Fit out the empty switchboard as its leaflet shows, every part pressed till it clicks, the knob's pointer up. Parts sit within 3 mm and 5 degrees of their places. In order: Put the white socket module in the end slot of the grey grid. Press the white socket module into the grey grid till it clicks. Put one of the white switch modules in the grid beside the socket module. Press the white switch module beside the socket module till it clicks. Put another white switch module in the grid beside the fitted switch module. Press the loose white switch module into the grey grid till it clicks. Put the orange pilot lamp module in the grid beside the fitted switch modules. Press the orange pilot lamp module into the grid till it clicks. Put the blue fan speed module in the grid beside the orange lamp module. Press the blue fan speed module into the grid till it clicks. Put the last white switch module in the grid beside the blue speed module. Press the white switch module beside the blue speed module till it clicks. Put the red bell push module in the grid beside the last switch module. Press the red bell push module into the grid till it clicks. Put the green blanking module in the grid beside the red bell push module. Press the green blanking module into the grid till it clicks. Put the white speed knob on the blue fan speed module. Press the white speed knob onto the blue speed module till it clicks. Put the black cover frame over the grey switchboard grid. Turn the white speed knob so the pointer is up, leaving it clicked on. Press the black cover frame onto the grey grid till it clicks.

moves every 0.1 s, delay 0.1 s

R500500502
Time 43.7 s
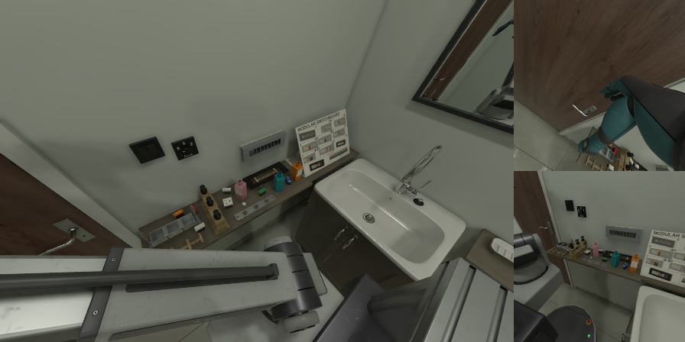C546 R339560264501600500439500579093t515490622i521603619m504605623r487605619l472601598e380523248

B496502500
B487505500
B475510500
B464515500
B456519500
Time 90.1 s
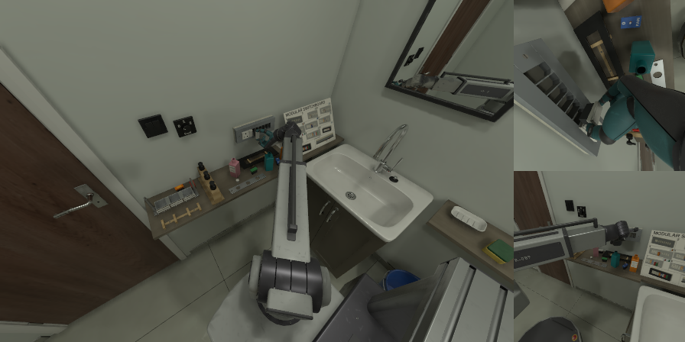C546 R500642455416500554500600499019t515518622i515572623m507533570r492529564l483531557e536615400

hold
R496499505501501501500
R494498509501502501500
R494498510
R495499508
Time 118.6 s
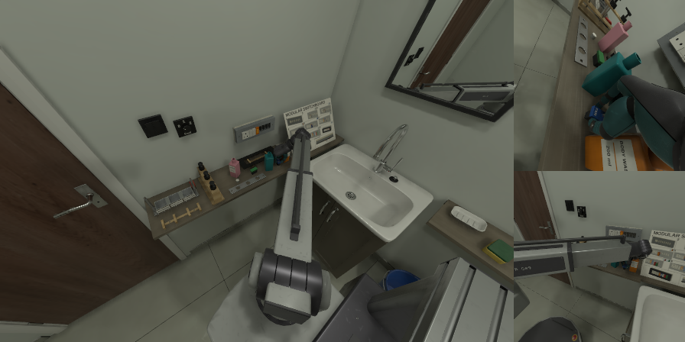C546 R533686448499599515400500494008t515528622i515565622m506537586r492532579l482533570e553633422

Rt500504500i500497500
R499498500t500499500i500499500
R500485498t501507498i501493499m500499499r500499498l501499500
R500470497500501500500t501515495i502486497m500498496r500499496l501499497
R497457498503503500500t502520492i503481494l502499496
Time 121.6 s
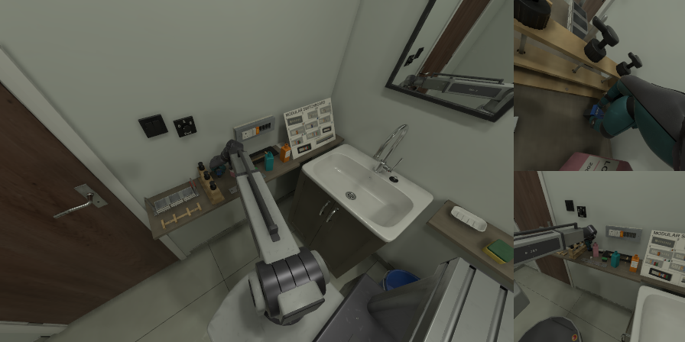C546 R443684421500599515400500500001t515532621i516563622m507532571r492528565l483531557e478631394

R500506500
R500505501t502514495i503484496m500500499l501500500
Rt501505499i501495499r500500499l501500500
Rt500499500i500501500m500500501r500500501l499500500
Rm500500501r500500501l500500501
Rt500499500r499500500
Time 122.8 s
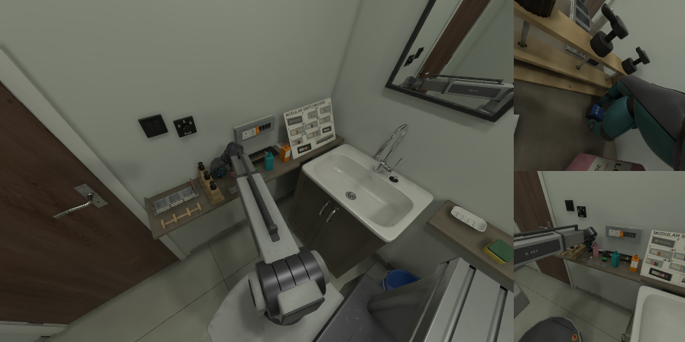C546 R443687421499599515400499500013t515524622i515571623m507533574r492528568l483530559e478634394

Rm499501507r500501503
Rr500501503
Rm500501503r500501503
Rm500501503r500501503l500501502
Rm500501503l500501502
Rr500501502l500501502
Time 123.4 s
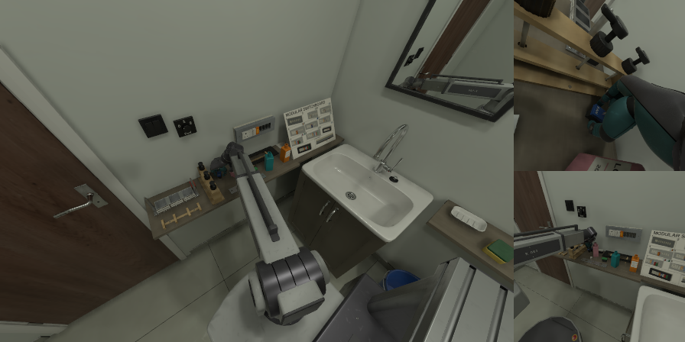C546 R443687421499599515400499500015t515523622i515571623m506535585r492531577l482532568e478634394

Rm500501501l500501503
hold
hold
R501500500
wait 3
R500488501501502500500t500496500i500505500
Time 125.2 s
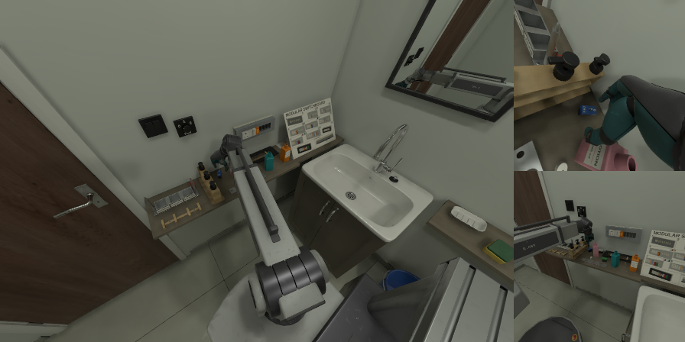C546 R448671420508600501412507548034t515511622i515584623m506536587r492532579l482533570e478619386

R501495501497518500500
R501496501497518501500
R501497502497517501500
R500497503497517501500
R500497502497518501500
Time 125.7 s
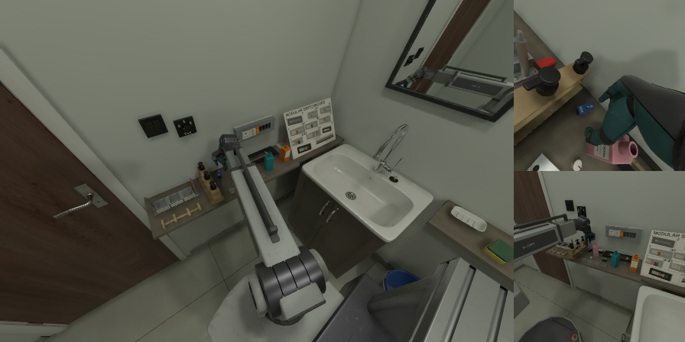C546 R448669420506600492432510573034t515511622i515584623m506536587r492532579l482533570e475617383

R499498502498518502500
R499499503498518502500
R498499503498517502500
R498500504499517503500
R497501504500518503500
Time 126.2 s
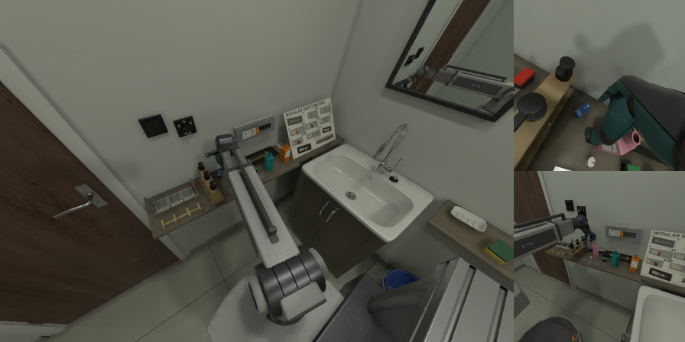C546 R448668421499599487459511590034t515511622i515584623m506536587r492532579l482533570e472616381

R496503505500518503500
R493506506499518503500
R492509507499517503500
R493514506499513502500
R495516505498508501500
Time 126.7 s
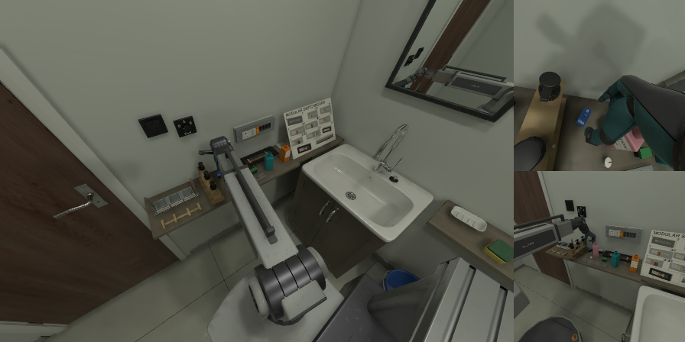C546 R445671424489599488489511599034t515511622i515584623m506536587r492532579l482533570e467618380

R497512503
R499506501
R500502500
R500501501
R500501501
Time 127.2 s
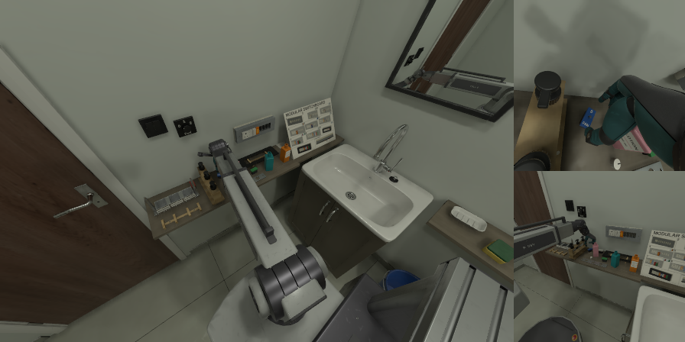C546 R443675425488598487494512599034t515511622i515584623m506536587r492532579l482533570e465622381

hold
hold
R500508500500499500500
R500516500500497500500
R499518500
R499517500500498500500
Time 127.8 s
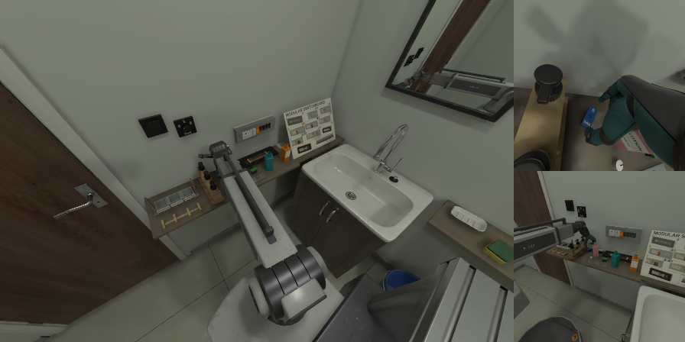C546 R444678424489598487492512599034t515511622i515584623m506536587r492532579l482533570e465625381

R500514500
R500512500
R500507500
hold
R500500501
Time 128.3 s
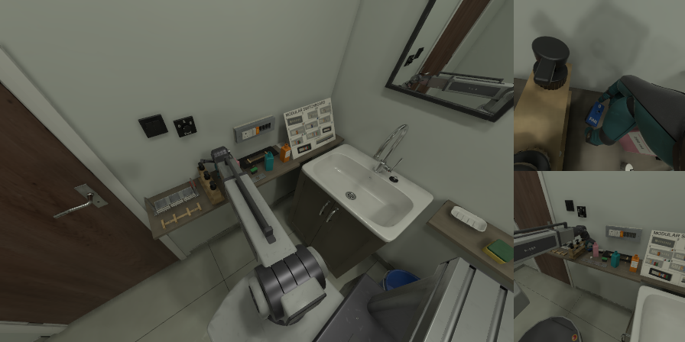C546 R443685424489598487490512599034t515511622i515584623m506536587r492532579l482533570e465631381

hold
Rt500501500i500497500
R500501501t500504500i500494500
R500502501i500494500
R500502500t500504500i500494500
Ri500495500
Rt500502500i500495500
Rt500502500i499496500
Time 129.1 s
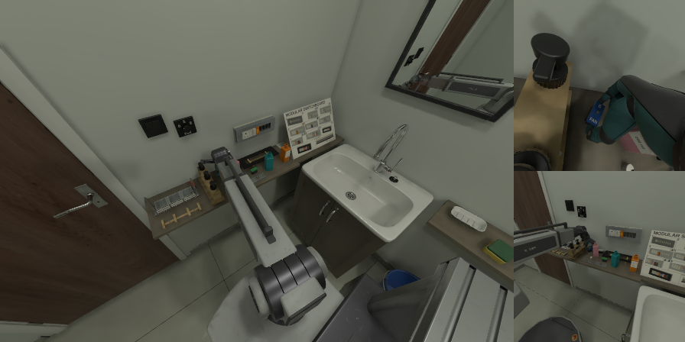C546 R443686424489599487490512599025t515516622i515575623m506536587r492532579l482533570e465631381

Rt501501500i500498500
R500498501t501509499i501491499m500499498r500499497l501499498
R500485501502499501500t501517496i502483497m500498496r500499496l501499496
R502470501503498503500t501520495i502481496m500498496r500499496l502499496
R506458501504496506500t501521495i502480496m500498496r500499496l502499496
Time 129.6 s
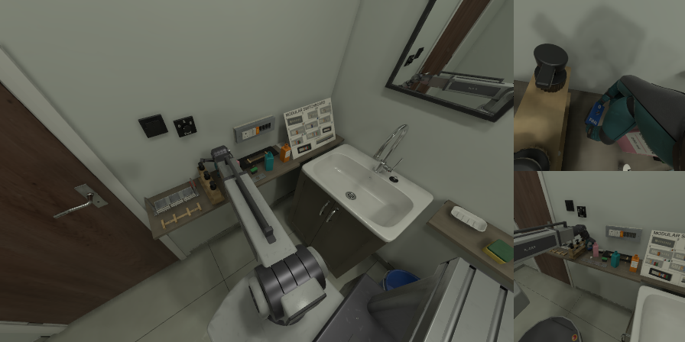C546 R443681424488599489489510599021t515517622i515572623m506535584r492531576l482532567e466629380

R510451502505494508500m500498496r500499496l501499496
R516450504505492509500m500499496r500499496l501499496
R521453506505489510500m500499496r500499496l501499496
R525460507505487510500i503479496m500499496r500499496l501500497
R526467508505487511500m500499496r500499496l500500497
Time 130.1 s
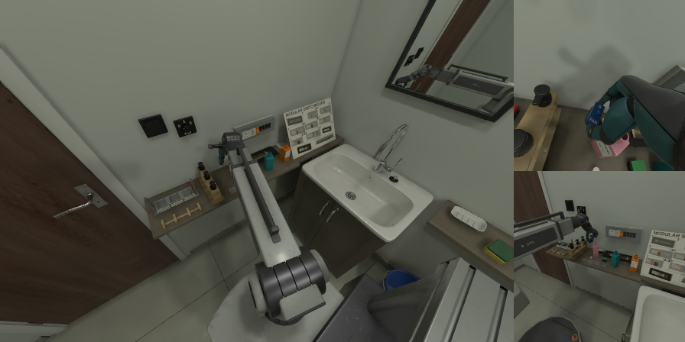C546 R451656426474596495474499597020t515518622i515572623m507533578r492529571l484530561e479613379

R527474508506487511500m500499496r500499496
R527479508508487511500m500499496r500499496l500501498
R526484508509487511500
R525487509510488511500m500500498r500500497l500501499
R525490509511490511500
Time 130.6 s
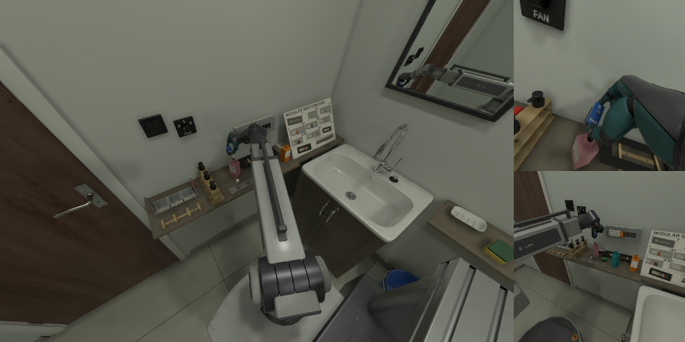C546 R464644430457590499454478586019t515518622i515572623m507531572r492528566l483531557e501608383

R525491508512492511500m500501498r500501497
R524493507513493511500
R524495508514494510500
R524496508515496510500
R524498508515497510500
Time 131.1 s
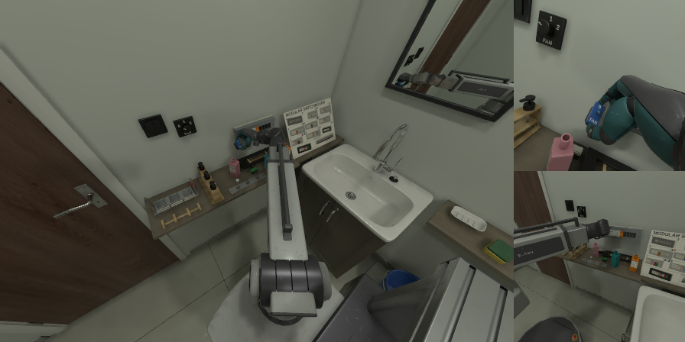C546 R476639434440579513450450570019t515518622i515572623m507532570r492529564l483531556e519615386

R523498508515499510500
R523499509515500510500
R523500508516502509500
R523501509516503509500
R523502509515504508500
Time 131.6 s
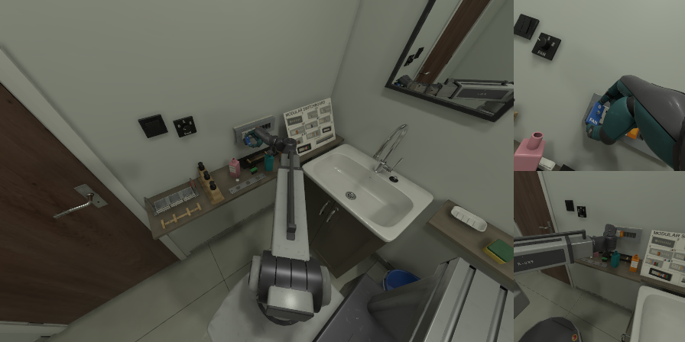C546 R489637439427560534461424551019t515518622i515572623m507532570r492529564l483531556e532626386

R523503510515506508500
R524503511515507507500
R524504512515508507500
R524505514514510507500
R524506516514511506500
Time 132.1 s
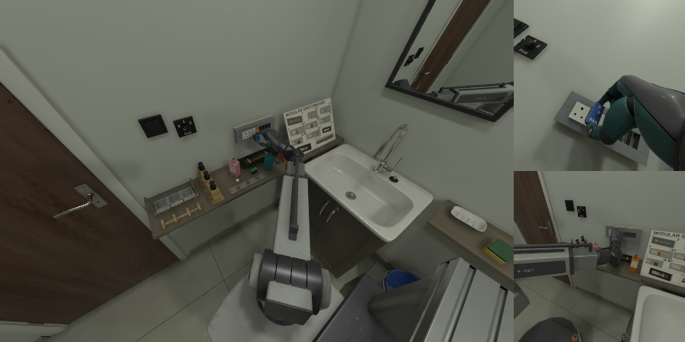C546 R502638445426537557478408531019t515518622i515572623m507532570r492529564l483531556e541639387

R523507519513511506500
R520507521512511506500
R510506521510509504500
R501504520508506503500
R496503515
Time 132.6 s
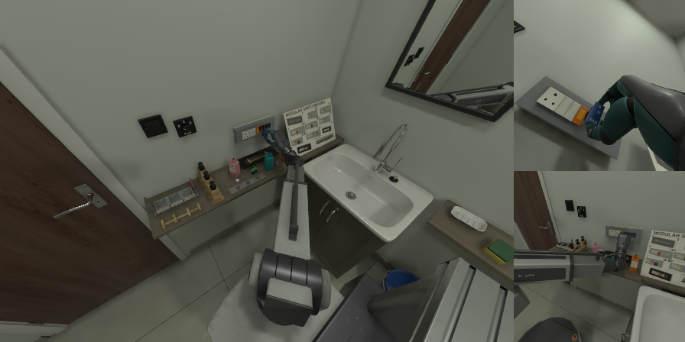C546 R512640456436516575491401513019t515518622i515572623m507532570r492529564l483531556e543652393

R494501509502501500500
R495500506
R496500505
hold
R498500502
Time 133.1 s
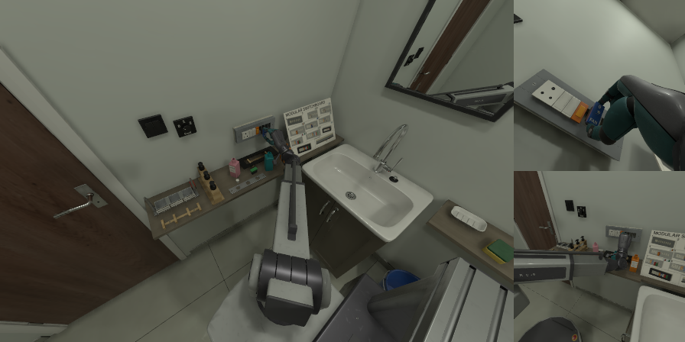C546 R510640460437513577492401510019t515518622i515572623m507532570r492529564l483531556e541655398

R498500502
hold
Rt500520495
hold
hold
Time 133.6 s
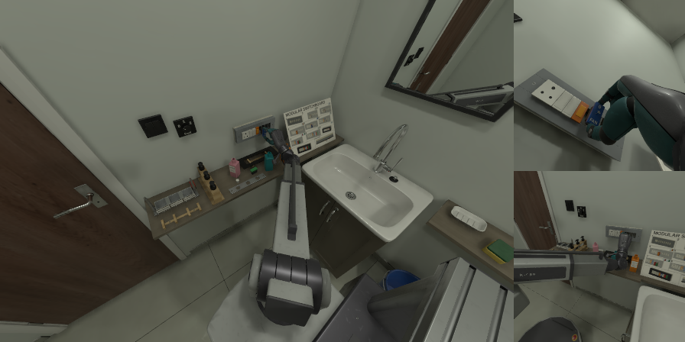C546 R510640460437513577492401510019t514518622i515572623m507532570r492529564l483531556e541655398

hold
hold
R498500501
hold
hold
R499500500t503520496
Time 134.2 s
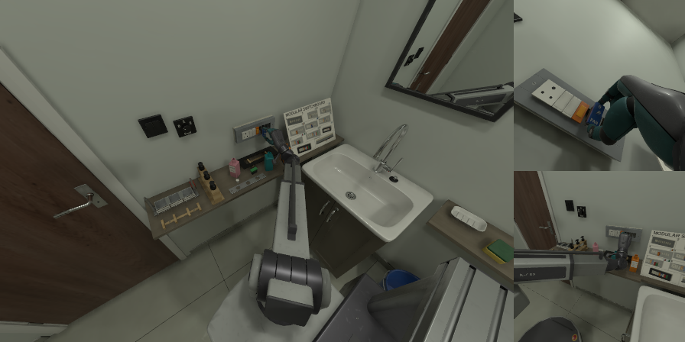C546 R510640460437513577492401510019t513518622i515572623m507532570r492529564l483531556e541655399

hold
R499500501
R495501504500499502500
R492501507500499504500
R492501508500499503500
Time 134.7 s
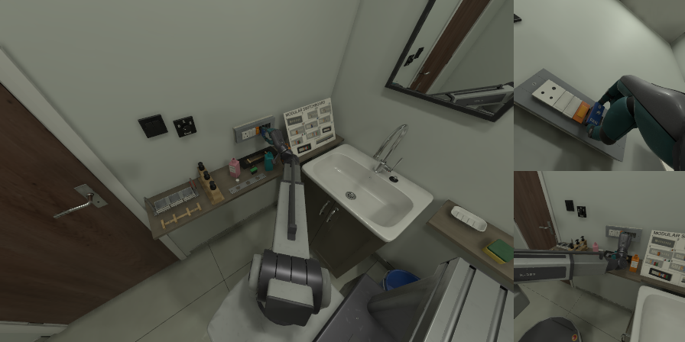C546 R509640461436511576494401510020t514518622i515572623m507532570r492529564l483531556e540655399

R494501507
R496500505
R498499504
R499498504
R499498504
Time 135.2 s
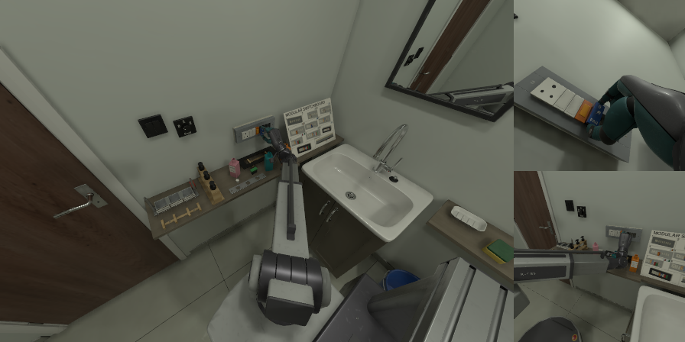C546 R507640464435510576495401510019t514517622i515572623m507532570r492529564l483531556e538656402

R497500504
R497501502
hold
hold
R496500504
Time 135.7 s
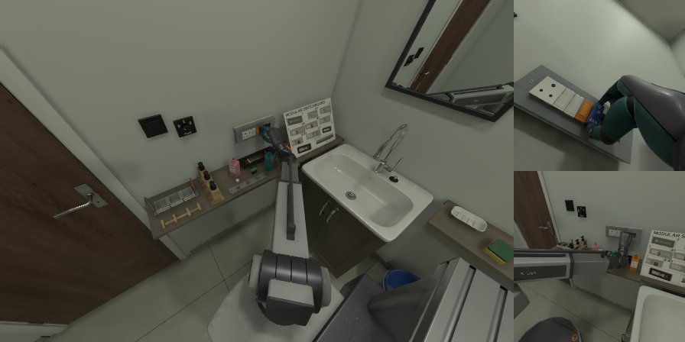C546 R507640465435510576495401510020t514517622i515572623m507532570r492529564l483531556e538656403

R494500508t501515497i502485498
Rt501505499i501495499r500500499
R496501504t500499500i500501500r500500501
Rr499500500
Rt500499500r500500499
